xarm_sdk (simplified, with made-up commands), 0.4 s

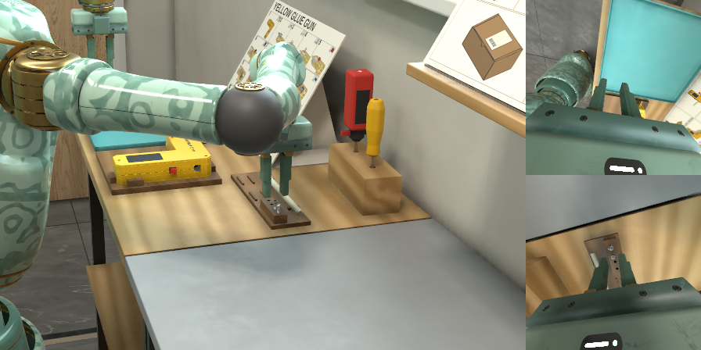R 484 -306 61, 1 0 -100, -95 32 -1, 20. L 443 259 161, 0 0 -100, 94 -33 0, 25. Base. Camera -347 -1388 616, 56 75 -36, 81 -59 2
right.set_servo_cartesian([484.0, -305.8, 60.9, -179.7, 0.2, -108.9])
right.set_gripper_position(156)
left.set_servo_cartesian([442.6, 258.7, 160.6, 179.9, 0.0, 70.9])
left.set_gripper_position(190)
base.move(0.0, 0.0, 0.0)

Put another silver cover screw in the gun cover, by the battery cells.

right.set_servo_cartesian([484.6, -305.4, 58.0, -179.6, 0.2, -108.9])
left.set_servo_cartesian([442.7, 258.9, 160.4, 179.9, 0.0, 70.9])
base.move(0.0, -0.1, 0.0)
